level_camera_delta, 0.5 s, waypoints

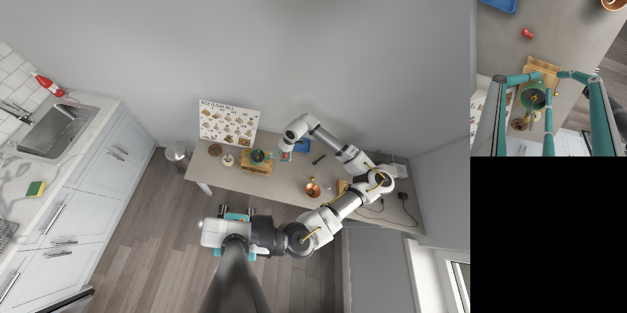R 262 878 390, 0 100 0, -40 0 -92, 39, tips 0 -26 200, 22 13 199, -23 13 199. Base. Camera 1077, 0 91 41, 100 0 0

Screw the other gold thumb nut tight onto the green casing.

R602541467500408500500t500500500i500500500m500500500 B500500500
